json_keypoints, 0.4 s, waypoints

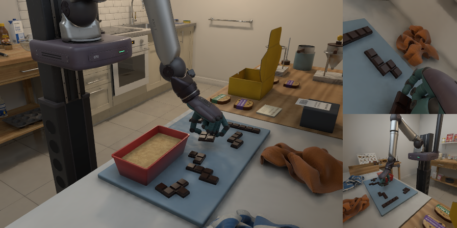R 544 44 44, 0 0 -100, 97 26 0, 26, tips 16 18 107, 17 74 108, 6 45 63, -10 42 56, -22 42 51. Base. Camera 869 -644 450, -51 76 -40, 83 56 1
{"arm": {"points": [544.3, 44.7, 164.3, 521.9, 38.4, 44.4, 566.6, 50.5, 44.3], "thumb": [16.2, 18.3, 107.2], "index": [16.6, 74.4, 107.5], "middle": [6.3, 44.8, 62.8], "ring": [-10.0, 42.3, 56.2], "little": [-21.9, 41.9, 51.2]}, "base": [0.0, 0.0, 0.000]}

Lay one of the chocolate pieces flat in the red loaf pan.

{"arm": {"points": [538.0, 28.4, 192.4, 522.2, 27.8, 72.4, 553.6, 28.8, 72.4], "thumb": [16.1, 25.0, 105.7], "index": [17.3, 68.2, 106.2], "middle": [6.3, 44.8, 62.7], "ring": [-10.5, 41.8, 56.7], "little": [-21.5, 41.9, 51.3]}, "base": [-0.1, 0.0, 0.000]}
